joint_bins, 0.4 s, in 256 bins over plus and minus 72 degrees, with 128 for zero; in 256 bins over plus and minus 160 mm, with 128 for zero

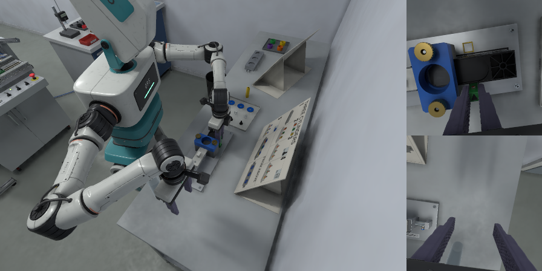R joints 111 75 -91 112 -77 106 54, 380 -371 208, 0 0 -100, -26 -97 0, 72. L joints 89 14 -91 92 -91 88 -117, 439 9 70, 0 0 -100, 26 97 0, 15. Torso joints 380. Base. Camera 534 -619 872, -17 61 -77, 97 22 -4

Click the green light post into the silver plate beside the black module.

128 128 128 128 128 128 128 144 128 128 128 128 128 128 128 0 128 128 128 128
